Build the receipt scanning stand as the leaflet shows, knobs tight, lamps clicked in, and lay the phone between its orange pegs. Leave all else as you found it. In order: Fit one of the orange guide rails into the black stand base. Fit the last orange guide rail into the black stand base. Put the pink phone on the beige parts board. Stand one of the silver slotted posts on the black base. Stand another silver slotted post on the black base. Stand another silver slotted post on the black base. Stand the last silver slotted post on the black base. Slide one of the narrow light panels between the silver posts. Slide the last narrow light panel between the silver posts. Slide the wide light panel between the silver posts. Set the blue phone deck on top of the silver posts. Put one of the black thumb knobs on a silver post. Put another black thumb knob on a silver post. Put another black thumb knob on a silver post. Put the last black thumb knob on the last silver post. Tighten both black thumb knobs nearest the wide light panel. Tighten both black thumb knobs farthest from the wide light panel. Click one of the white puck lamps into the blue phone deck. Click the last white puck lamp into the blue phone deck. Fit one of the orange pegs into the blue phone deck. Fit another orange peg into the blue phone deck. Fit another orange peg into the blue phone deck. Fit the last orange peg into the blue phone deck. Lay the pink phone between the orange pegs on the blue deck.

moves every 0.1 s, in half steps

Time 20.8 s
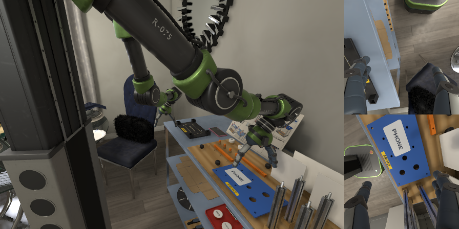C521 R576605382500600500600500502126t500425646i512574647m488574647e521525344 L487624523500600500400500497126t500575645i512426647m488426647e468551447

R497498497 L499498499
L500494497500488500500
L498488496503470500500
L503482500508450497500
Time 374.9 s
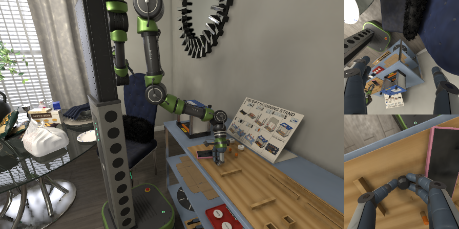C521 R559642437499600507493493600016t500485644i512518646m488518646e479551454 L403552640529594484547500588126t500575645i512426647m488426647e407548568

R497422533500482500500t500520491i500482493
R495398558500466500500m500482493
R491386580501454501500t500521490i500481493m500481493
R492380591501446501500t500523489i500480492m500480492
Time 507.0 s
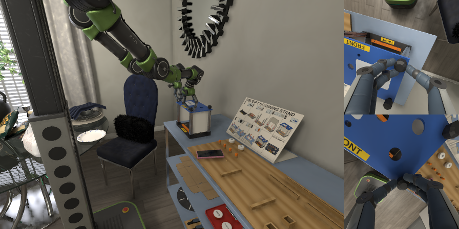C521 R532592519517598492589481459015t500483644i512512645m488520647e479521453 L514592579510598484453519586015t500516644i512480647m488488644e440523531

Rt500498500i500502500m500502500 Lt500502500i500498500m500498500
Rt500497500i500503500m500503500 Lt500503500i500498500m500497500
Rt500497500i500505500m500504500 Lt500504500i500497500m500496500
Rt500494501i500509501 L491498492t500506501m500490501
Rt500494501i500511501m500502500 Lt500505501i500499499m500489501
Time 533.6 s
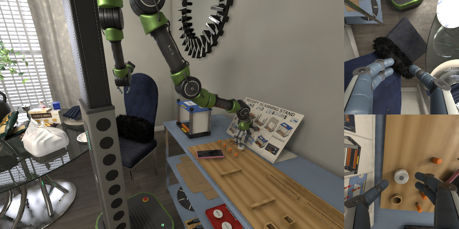C521 R605633472496600497417495445056t500463645i512536647m488536647e517541441 L392586630500600500402500479033t500525645i512475646m488475647e413546549

R499526501
R500528500
R499526499
R499520499
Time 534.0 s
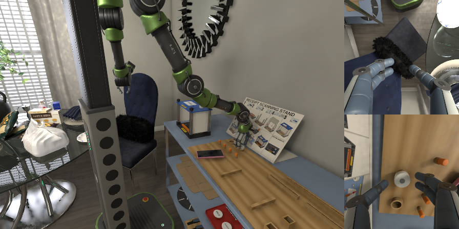C521 R605638472496600497417495445056t500463645i512536647m488536647e520539442 L392586630500600500402500479033t500525645i512475646m488475647e413546549

R499512499
R497508497
hold
hold
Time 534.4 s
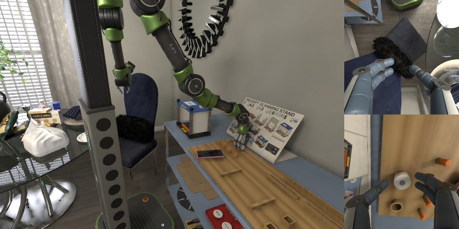C521 R605639472496600497417495445056t500463645i512536647m488536647e521539442 L392586630500600500402500479033t500525645i512475646m488475647e413546549

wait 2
Rt500505500i500495500m500495500
hold
Rt500505500i500495500m500495500
Rt500505500i500495500m500495500
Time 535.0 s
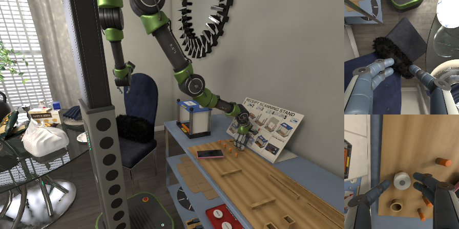C521 R605639472496600497417495445047t500468645i512532647m488532647e521539442 L392586630500600500402500479033t500525645i512475646m488475647e413546549

Rt500505500i500495500m500495500
Rt500505500i500495500m500495500
Rt500505500i500495500m500495500
Rt500505500i500495500m500495500
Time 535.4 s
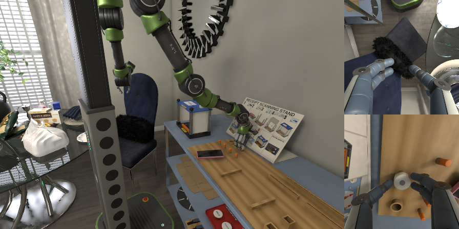C521 R605639472496600497417495445035t500474645i512526647m488526647e521539442 L392586630500600500402500479033t500525645i512475646m488475647e413546549

Rt500505500i500495500m500495500
Rt500505500i500495500m500495500
Rt500501500i500499500m500499500
Rt500510496i500492497m500492497
Rt500520491i500484494m500484494
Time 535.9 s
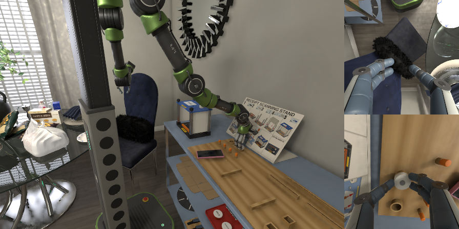C521 R605639472496600497417495445028t500477645i512522647m488523647e521539442 L392586630500600500402500479033t500525645i512475646m488475647e413546549

Rt500526488i500479492m500479492
hold
Rm500479492
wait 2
R494466503500496500500
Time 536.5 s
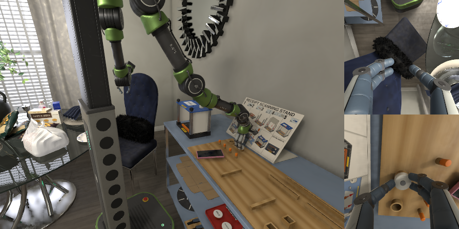C521 R605639472496600497417495445026t500479644i512522646m488522646e521539442 L392586630500600500402500479033t500525645i512475646m488475647e413546549

R489432509500488500500
R474394522500474500500
R459374535500460500500
R448364544501450501500
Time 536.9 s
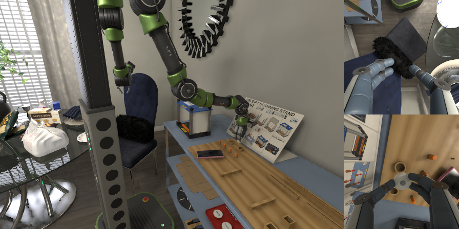C521 R601624476497600497425496434026t500479644i512522646m488522646e512543440 L392586630500600500402500479033t500525645i512475646m488475647e413546549

R441360549501444501500
R441360549500442503500
R439362553499442501500
R435366557500442503500
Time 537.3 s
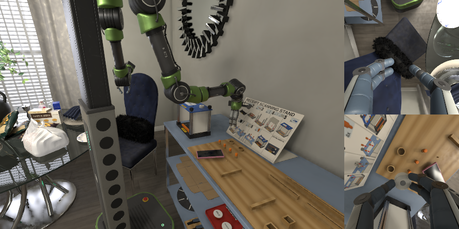C521 R592603484498600496448495415026t500479644i512522646m488522646e504546439 L392587630500600500402500479033t500525645i512475646m488475647e413546549

R428372562500442503500
R420382568501440501500
R412392576501440501500
R402408584501440501500
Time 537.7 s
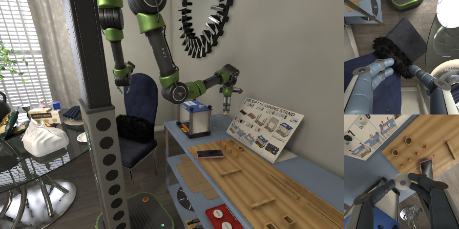C521 R580585495500600496476496403026t500479644i512522646m488522646e501547441 L392586630500600500402500479033t500525645i512475646m488475647e414546549

R395424591500442503500
R390446597500442503500t500523490i500479492m500478492
R386462601500442503500
R383478604500440503500
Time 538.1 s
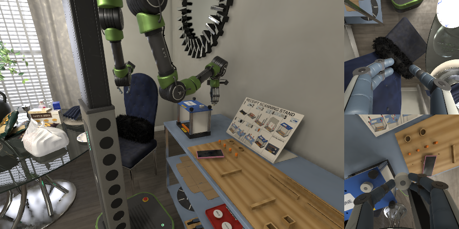C521 R564577510500600495507495400026t500479644i512522646m488522646e499547445 L392587630500600500402500479033t500525645i512475646m488475647e414546549

R382488603501440501500
R382494603501442501500
R384502600501444501500
R399518587501448501500
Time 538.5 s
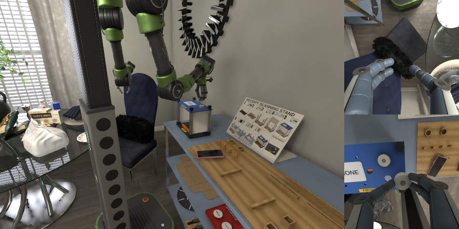C521 R546576526502600495537495407026t500479644i512522646m488522646e497546450 L392587631500600500402500479033t500525645i512475646m488475647e414546549

R419538569501454501500
R448550541501466501500
R471552522501478501500
R488542507
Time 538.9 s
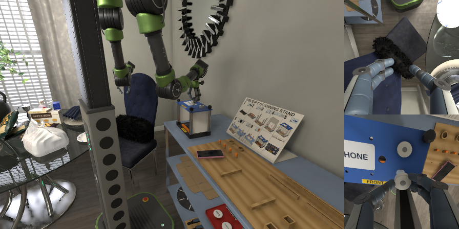C521 R538583533502600496553495416026t500479644i512522646m488522646e495546453 L392587631500600500402500479033t500525645i512475646m488475647e414546549

R496530499
R497520497
R498512496
hold
